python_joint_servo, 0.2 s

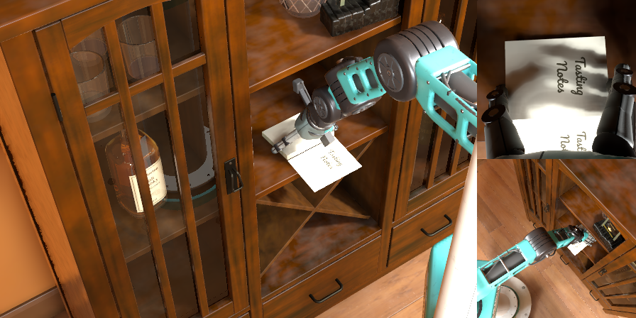R joints -41 85 62 -1 2 85, 545 467 16, 38 36 -85, 72 -70 2, 106, tips 0 -66 120, 19 72 120, 0 65 121, -19 76 117. Camera -623 275 1224, 65 19 -73, 22 -97 -5
arm.servo_j([-0.717, 1.486, 1.083, -0.023, 0.027, 1.491])
arm.gripper.move(0.106)
arm.move_thumb(0.000, -0.066, 0.120)
arm.move_index(0.019, 0.072, 0.120)
arm.move_middle(0.000, 0.065, 0.121)
arm.move_ring(-0.019, 0.076, 0.117)

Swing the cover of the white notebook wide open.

arm.servo_j([-0.715, 1.486, 1.084, -0.025, 0.025, 1.491])
arm.move_thumb(0.000, -0.072, 0.115)
arm.move_index(0.019, 0.084, 0.111)
arm.move_middle(0.000, 0.082, 0.111)
arm.move_ring(-0.019, 0.091, 0.104)
